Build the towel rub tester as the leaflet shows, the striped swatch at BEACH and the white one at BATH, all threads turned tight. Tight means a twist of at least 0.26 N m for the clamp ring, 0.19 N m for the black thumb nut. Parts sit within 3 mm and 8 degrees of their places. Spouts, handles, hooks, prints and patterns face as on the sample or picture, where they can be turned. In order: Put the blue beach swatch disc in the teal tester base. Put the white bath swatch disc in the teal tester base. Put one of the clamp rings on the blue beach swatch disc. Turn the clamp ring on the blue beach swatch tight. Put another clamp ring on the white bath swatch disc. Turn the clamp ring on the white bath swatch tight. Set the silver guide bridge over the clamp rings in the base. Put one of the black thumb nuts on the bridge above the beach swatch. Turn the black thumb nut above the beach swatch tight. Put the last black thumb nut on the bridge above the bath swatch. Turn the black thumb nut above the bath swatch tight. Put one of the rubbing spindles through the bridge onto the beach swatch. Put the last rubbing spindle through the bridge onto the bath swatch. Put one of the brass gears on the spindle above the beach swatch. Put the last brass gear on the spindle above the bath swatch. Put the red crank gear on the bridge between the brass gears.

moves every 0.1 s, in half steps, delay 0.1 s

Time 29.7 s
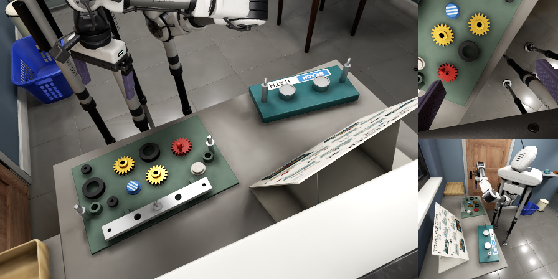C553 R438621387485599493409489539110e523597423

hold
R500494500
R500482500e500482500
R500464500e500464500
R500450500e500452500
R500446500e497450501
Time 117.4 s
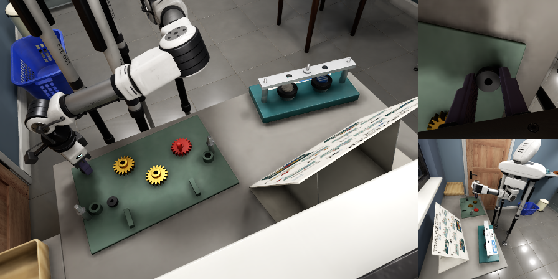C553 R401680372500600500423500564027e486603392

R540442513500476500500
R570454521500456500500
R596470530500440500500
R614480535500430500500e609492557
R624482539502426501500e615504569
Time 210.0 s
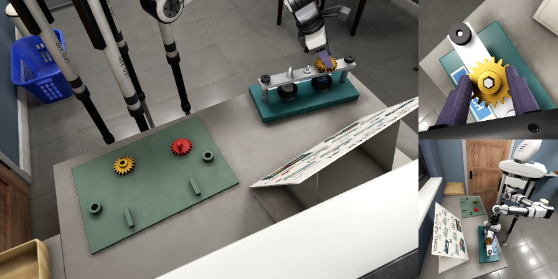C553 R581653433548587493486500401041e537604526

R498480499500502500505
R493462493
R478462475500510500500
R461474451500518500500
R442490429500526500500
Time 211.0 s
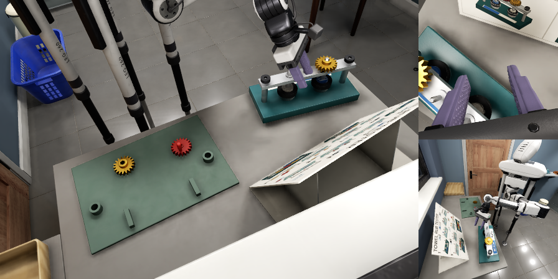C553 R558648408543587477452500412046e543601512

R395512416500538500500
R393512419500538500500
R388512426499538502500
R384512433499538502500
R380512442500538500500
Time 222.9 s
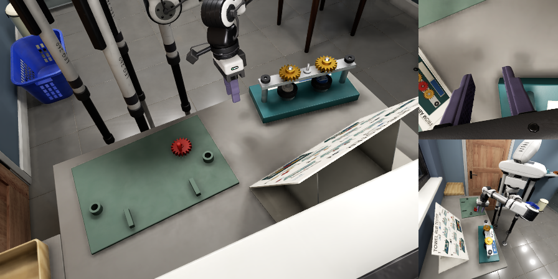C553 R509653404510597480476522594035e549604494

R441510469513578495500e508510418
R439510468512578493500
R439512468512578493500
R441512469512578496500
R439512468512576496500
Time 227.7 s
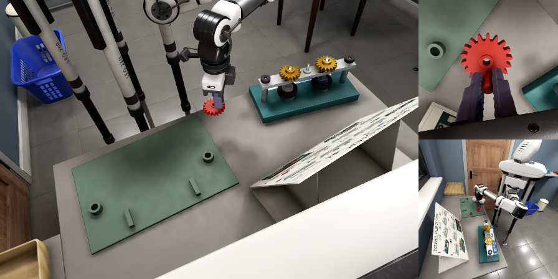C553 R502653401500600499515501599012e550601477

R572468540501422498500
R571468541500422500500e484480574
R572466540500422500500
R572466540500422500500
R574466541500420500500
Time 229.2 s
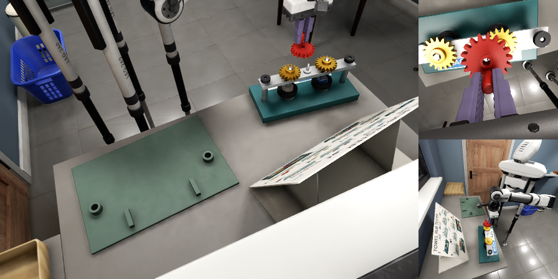C553 R560633432500600500407500464012e536587518

R518514510500482500500
hold
hold
hold
R498516499500502500500
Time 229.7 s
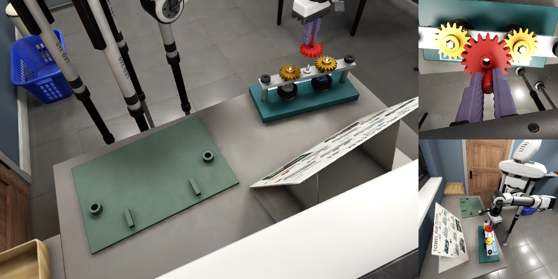C553 R564636435500600500414500449012e535587519

R501534498
R501544498500502500500
R501542498
R500534500
R500524500
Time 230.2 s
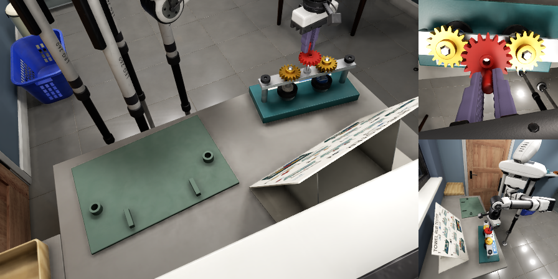C553 R565643435500600500413500451012e536591520

R500516500
R500514500
R500518500
R500524500
R500522500
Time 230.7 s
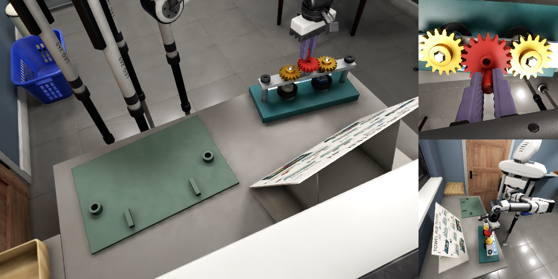C553 R564649435500600500413500451012e537593520

R500518500
R500510500
hold
hold
R500504500502502501515
hold
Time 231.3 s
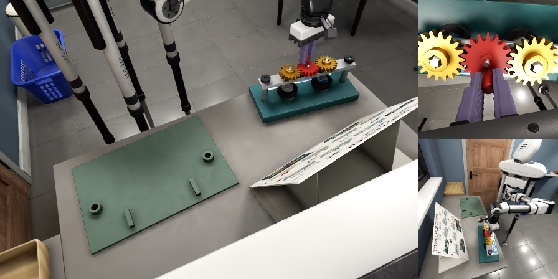C553 R565652435500600499413500451012e537595520

hold
R500504500500500500500
hold
hold
hold
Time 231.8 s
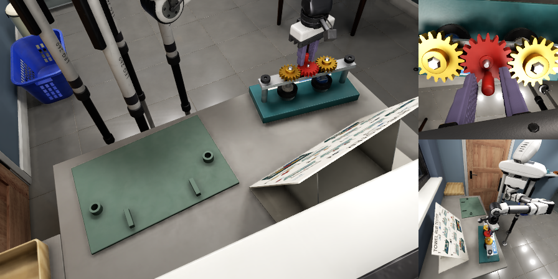C553 R565653435500600500413500451027e538595520

hold
R500480500500500500533
R497458501
R491430503
R485414507
R473408511
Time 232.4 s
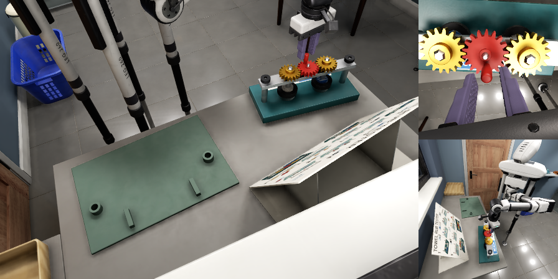C553 R564645435500600500413500451034e536591520

R464416514
R467436513
R479456510
R489478505
hold
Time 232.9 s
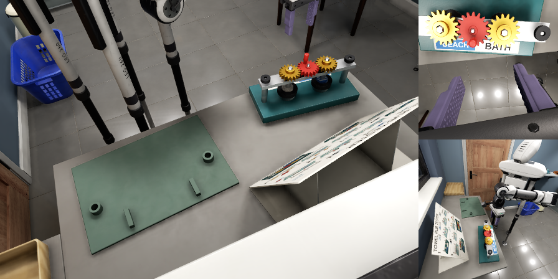C553 R557626438501600500413500451060e531582523

hold
hold
hold
hold
hold
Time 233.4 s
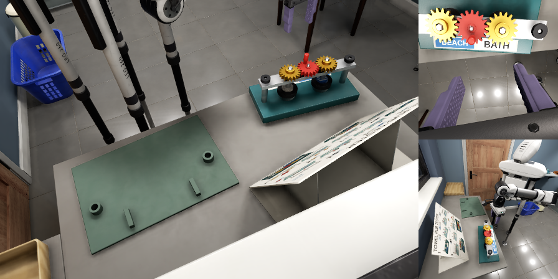C553 R556625438500600500413500451060e530582523

hold
hold
hold
hold
hold
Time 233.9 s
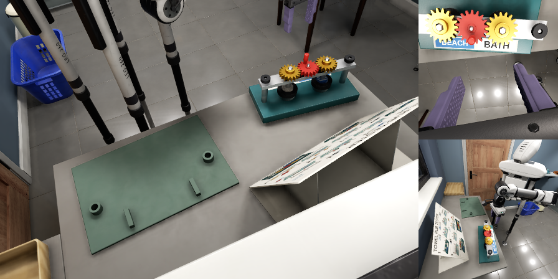C553 R556625438500600500413500451060e530582523

done
